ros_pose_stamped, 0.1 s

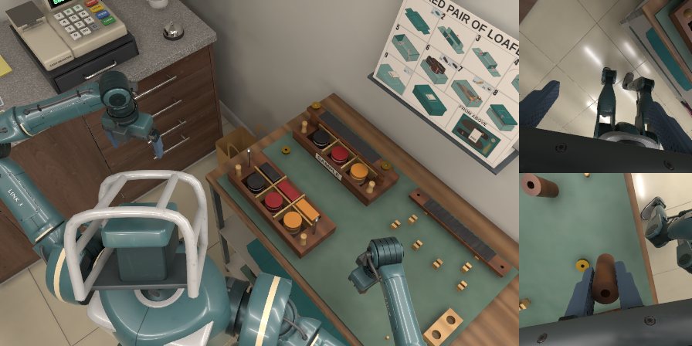R 243 -418 149, 1 1 -100, -76 65 0, 25. L 356 216 344, 0 0 -100, 0 -100 0, 110. Base. Camera -206 -276 1254, 53 16 -83, 28 -96 0
right_pose: {position: {x: 0.2429, y: -0.4181, z: 0.1492}, orientation: {x: -0.420, y: 0.907, z: 0.003, w: 0.009}}
right_gripper: {position: 0.0249}
left_pose: {position: {x: 0.3561, y: 0.2163, z: 0.3441}, orientation: {x: -1.000, y: -0.001, z: 0.000, w: 0.000}}
left_gripper: {position: 0.1100}
base: {forward: 0.0000, left: 0.0000, turn_left: 0.000}

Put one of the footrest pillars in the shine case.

right_pose: {position: {x: 0.2748, y: -0.3786, z: 0.1692}, orientation: {x: -0.420, y: 0.907, z: 0.009, w: 0.017}}
right_gripper: {position: 0.0001}
left_pose: {position: {x: 0.3561, y: 0.2164, z: 0.3442}, orientation: {x: -1.000, y: -0.001, z: 0.000, w: 0.000}}
base: {forward: 0.0003, left: 0.0000, turn_left: 0.000}
